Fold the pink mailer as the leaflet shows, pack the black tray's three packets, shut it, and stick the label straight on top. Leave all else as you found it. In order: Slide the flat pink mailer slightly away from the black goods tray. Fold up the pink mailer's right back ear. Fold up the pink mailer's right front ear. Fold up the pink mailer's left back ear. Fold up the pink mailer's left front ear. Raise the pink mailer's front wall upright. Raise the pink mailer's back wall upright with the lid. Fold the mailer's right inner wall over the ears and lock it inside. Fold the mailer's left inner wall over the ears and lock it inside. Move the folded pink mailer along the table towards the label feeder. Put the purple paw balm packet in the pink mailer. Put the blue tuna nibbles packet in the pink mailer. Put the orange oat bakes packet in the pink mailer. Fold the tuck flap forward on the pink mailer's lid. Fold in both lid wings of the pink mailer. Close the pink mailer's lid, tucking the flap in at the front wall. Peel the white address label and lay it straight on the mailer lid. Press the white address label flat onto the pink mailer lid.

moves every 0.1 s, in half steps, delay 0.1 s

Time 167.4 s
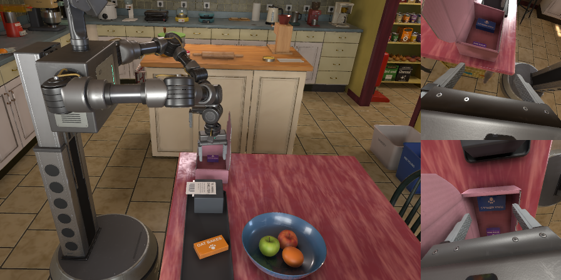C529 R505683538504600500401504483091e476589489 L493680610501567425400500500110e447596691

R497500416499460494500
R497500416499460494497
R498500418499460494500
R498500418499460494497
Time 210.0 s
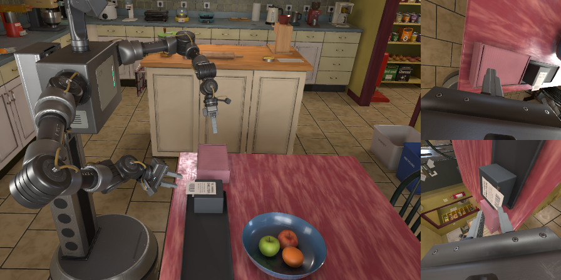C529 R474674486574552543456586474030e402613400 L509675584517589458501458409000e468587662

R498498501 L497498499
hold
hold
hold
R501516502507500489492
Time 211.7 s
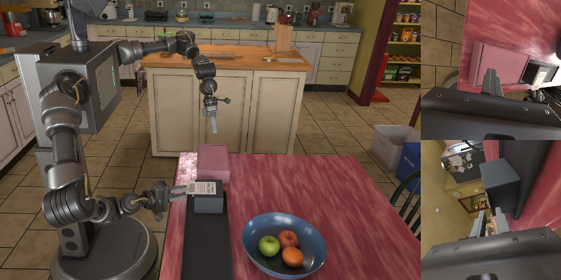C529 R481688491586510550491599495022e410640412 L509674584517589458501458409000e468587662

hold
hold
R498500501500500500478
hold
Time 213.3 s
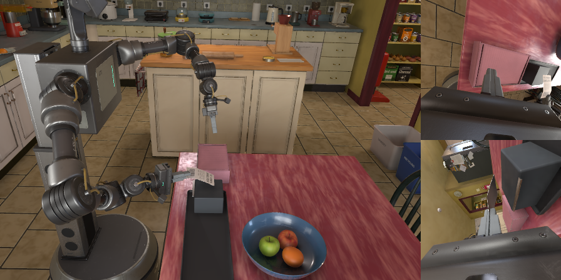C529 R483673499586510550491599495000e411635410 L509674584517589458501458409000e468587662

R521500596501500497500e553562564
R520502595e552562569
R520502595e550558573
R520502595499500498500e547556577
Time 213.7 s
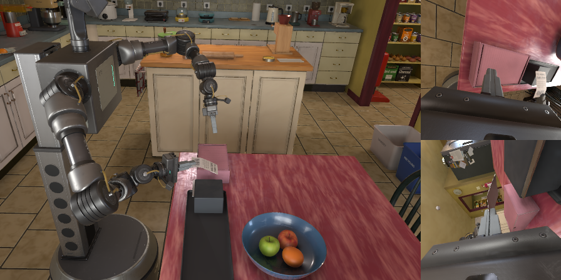C529 R488673517586509551493600495000e422646422 L509674584517589458501458409000e468587662

R522500594e544550579
R522502594e543546581
R520502595e539542583
R520502595501500497500e536538586
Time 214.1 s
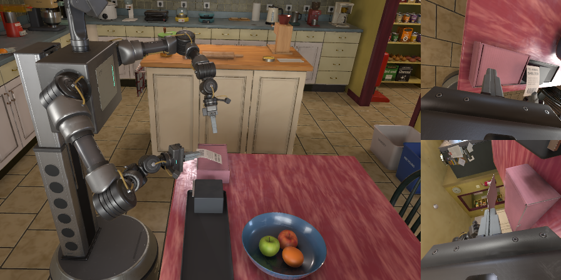C529 R492673536586509551493600495000e430656437 L509674584517589458501458409000e468587662

R519500588
R513500557
R504500523
hold
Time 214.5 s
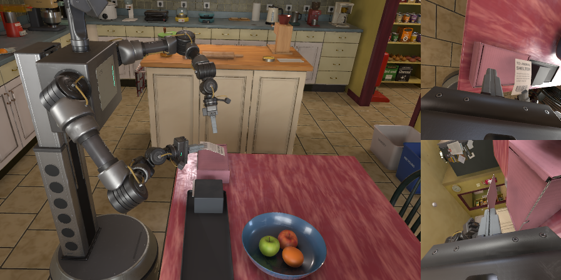C529 R495673550586507551495600495000e436663453 L509674584517589458501458409000e468587662

R499500498
hold
R500508500 L505504481
R500522500 L513508446504500502500
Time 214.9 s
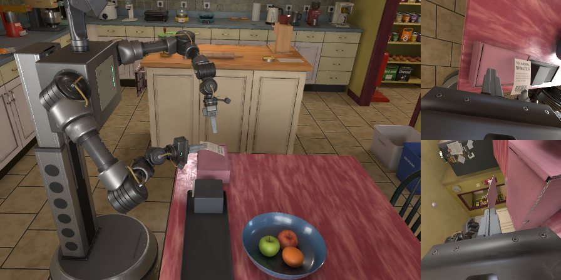C529 R495673550586507551494600495000e436663453 L509674584517589458501458409000e468587662

R499536498 L520514414505502504500
R501540497 L521514402506502506500
R501540497 L521516402506502506500
R500534500 L521514405505502504500
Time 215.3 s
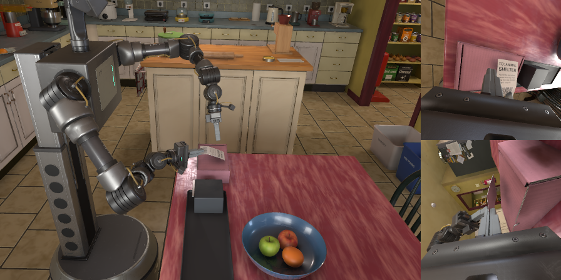C529 R495680550586507551494600495000e434665454 L513677568514591461501460408000e474588648

R498530501 L518530420505502504500e517518402
R498526501 L515554438e511534420
R500518500 L509562464
L505548488
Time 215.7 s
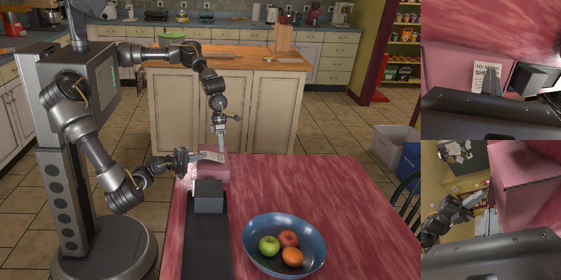C529 R495686550586507551495600495000e433667455 L516684553511592463501463407000e478592628

R503500501 L503528501
L499522503
R502500499 L500518500
hold
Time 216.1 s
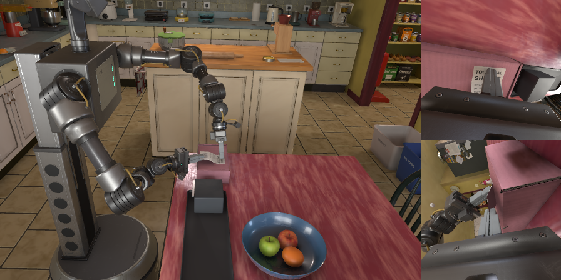C529 R495686550586507551494600495000e432667455 L516690553511592463501463407000e478598625

hold
R500500500500498500510
hold
hold
R503500501500500500500
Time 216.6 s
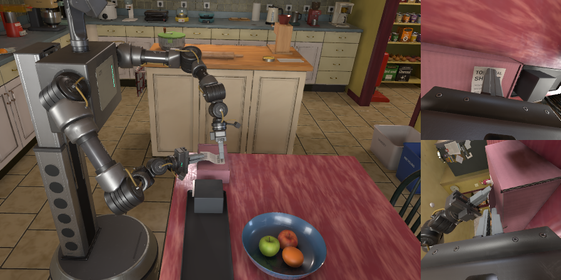C529 R495686550586507551495600495010e433666454 L516690553511592463501463407000e478598625

R502500499
R493498495e501496497
R481496488
R475494485
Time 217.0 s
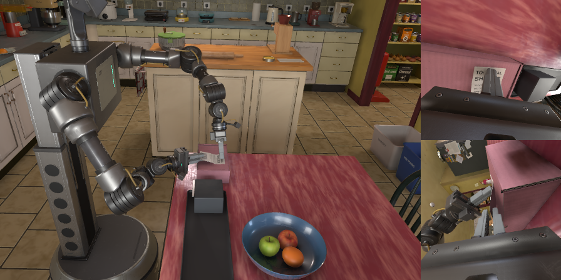C529 R494686549586507551495600495010e433666454 L516690553511592463501463407000e478598625

R472496484
R475496485
R475490485500500500530
R477458484
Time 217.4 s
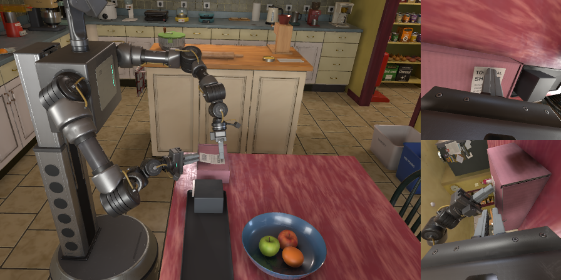C529 R489685546586507551495600495010e430666451 L516690553511592463501463407000e478598625

R478428478500500500540e500484472
R488416456500500500540e504466451
R496426433500500500540e499452431 L502506499
R502434416500500500540e492436414 L500494500
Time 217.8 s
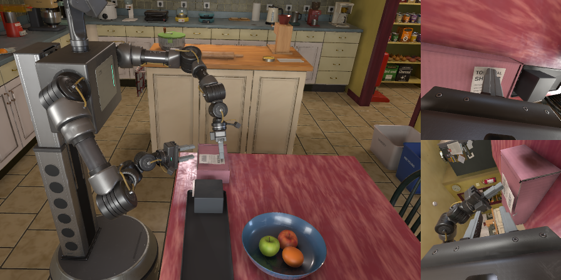C529 R485674542586508551494600494046e429664445 L516690553511592463501463407000e478598625

R503442417502500499540e487434418 L495482499
R503462445502500499535 L467480499
R499484478 L438486501
R497498499 L442502504
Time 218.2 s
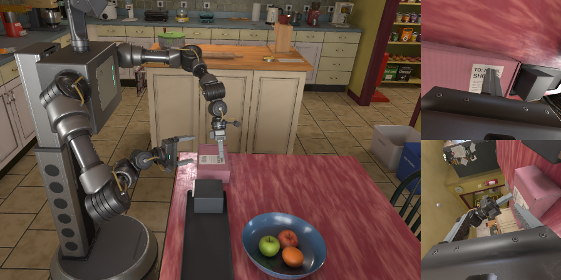C529 R485663527586508551494600495103e427652430 L515688552511592463501463407000e478596627

L467516503
L490526499
L499524498
L499516498
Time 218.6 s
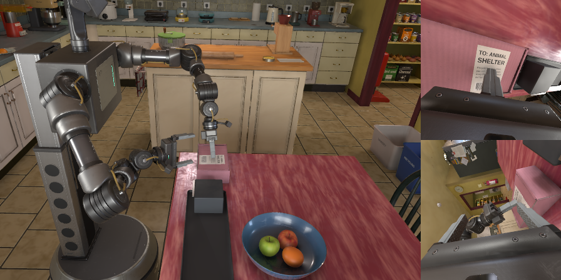C529 R485662527586507551495600495110e427652430 L507690553512592463501463407000e478598630

L498512501
hold
L498508501
L498496501
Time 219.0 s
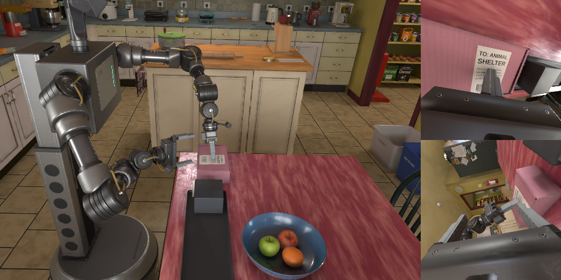C529 R485662527586507551495600495110e427652430 L507691553512592463501462407000e478598630

L491484501
L466480501
L443484501
L444502500e499494510
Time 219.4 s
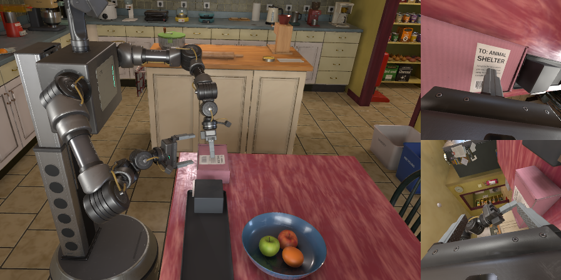C529 R485663526586507551494600495110e427652430 L505689553511592463501463407000e478597631

L465516500
L486524499
L497524499
L501516502
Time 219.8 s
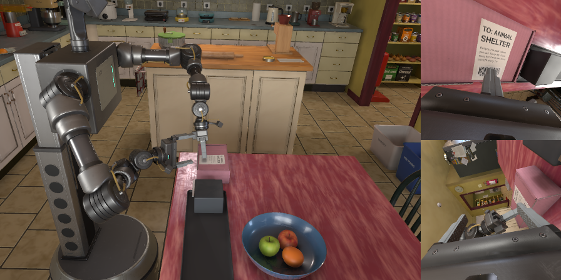C529 R485662526586507551495600495110e427652430 L497690552512592463501463407000e477597632

hold
hold
hold
hold
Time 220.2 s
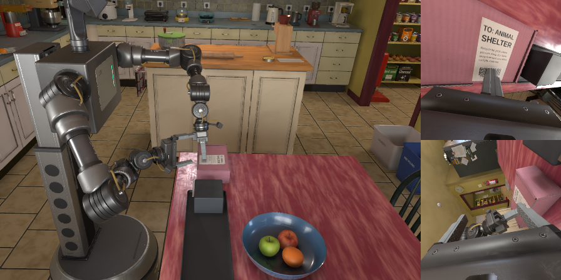C529 R485662526586507551495600495110e427652430 L497691552512592463501462407000e477598632

hold
R504500500
hold
hold
hold
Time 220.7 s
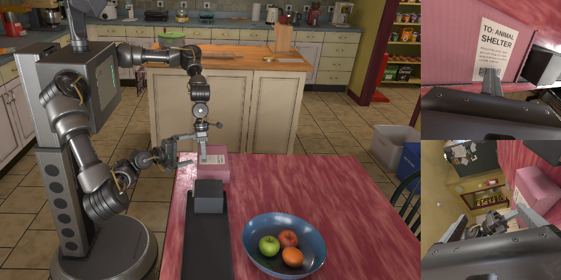C529 R485662526586507551495600495110e427651430 L497691552512592463501462407000e477598632

L501494502
L502476503
L509452516
L516438532500500500540
L524436558499500498540
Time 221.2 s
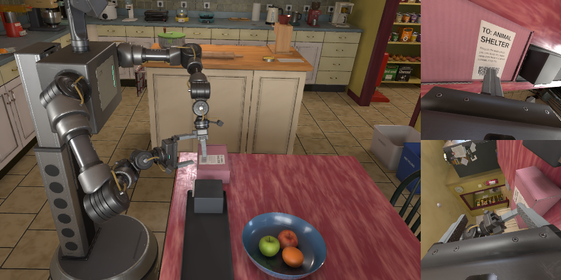C529 R486663526586507551494600495110e427652430 L497687553511592463501463407000e477595633

L528442576496498498540
L528450592495498496540
L524456597494498494540e469470597
L523458600496498493540e463470596
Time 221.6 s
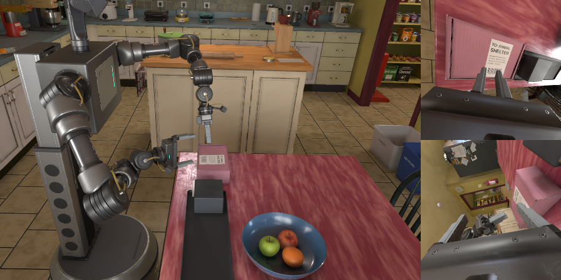C529 R486662526586507551495600495110e427651430 L502676567513591461501461408028e474587647

L519460593496496493540e461476588
L512476560497498495540e472484558
L506490526499500498539e487494526
L501500502e499500503
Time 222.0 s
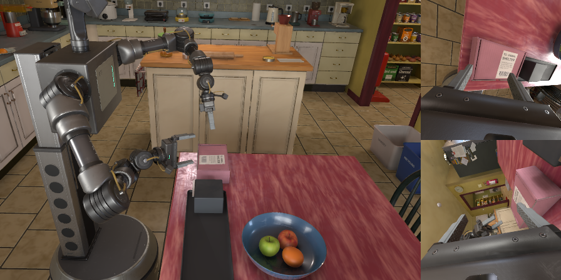C529 R485662527586507551495600495110e427652430 L506668584518589459501458409085e467583664

Le502504499
L499502498500500500500
R498500501
hold
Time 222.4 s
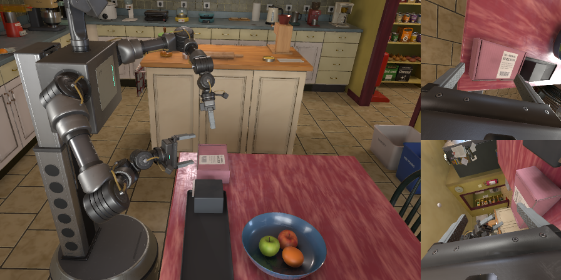C529 R486662526586507551495600495110e427651430 L506668584518589459501458409110e467583664

hold
hold
hold
L500498500
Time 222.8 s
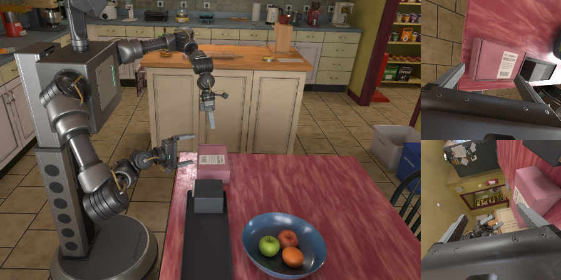C529 R485663526586507551495600495110e427651430 L506668584518589459501458409110e467583664

hold
hold
hold
hold
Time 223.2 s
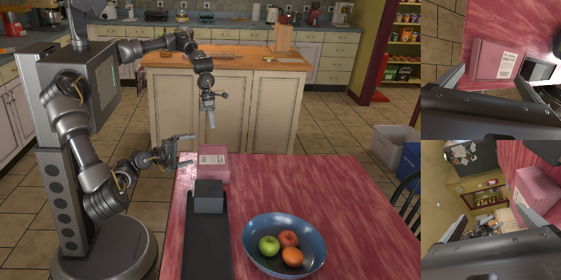C529 R485663526586507551495600495110e427651430 L506668584518589459501458409110e467583664

hold
hold
hold
hold
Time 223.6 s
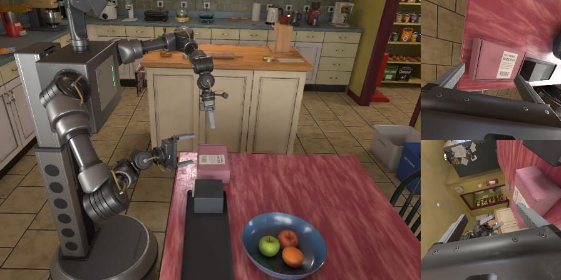C529 R485663526586507551495600495110e427651430 L506668584518589459501458409110e467583664

done
